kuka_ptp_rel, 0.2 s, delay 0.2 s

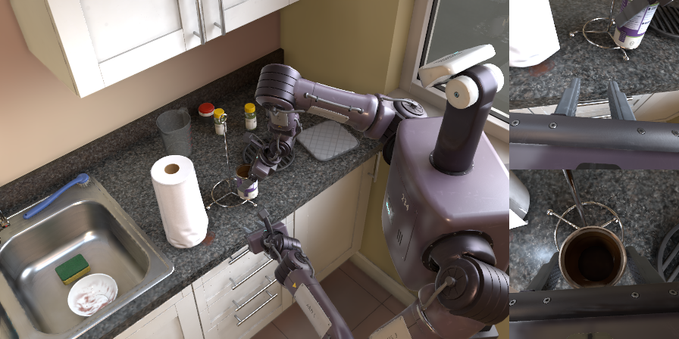R joints 111 7 140 112 36 -32 -3, 444 -478 88, 54 -18 -82, -32 -95 0, 82. L joints 35 4 -78 81 -10 -25 -140, 436 -277 79, 36 -79 -50, -91 -42 0, 36. Torso joints 890. Camera 445 674 1235, -2 -72 -69, -100 7 -4

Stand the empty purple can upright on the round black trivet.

R: PTP_REL {A1 0.01, A2 -0.07, A3 0.05, A4 0.04, A5 -0.06, A6 0.02, A7 0.08}
R: GRIP(76.0)
